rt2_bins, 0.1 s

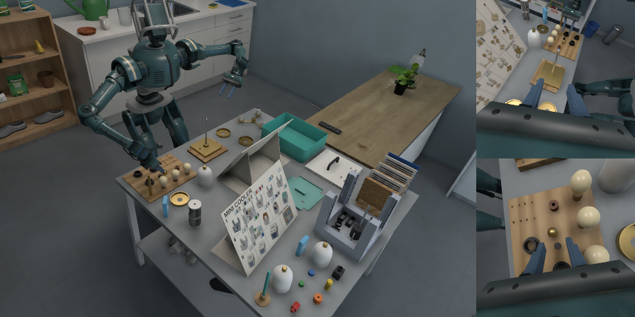R 455 -343 74, -2 51 -86, 100 2 -1, 40. L 412 166 288, 12 -76 -64, -99 -16 0, 45. Base. Camera 1527 -1063 1193, -48 61 -63, 74 67 8

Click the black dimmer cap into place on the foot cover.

0 128 128 121 128 128 128 185 128 128 128 128 128 128 150 128 128 128
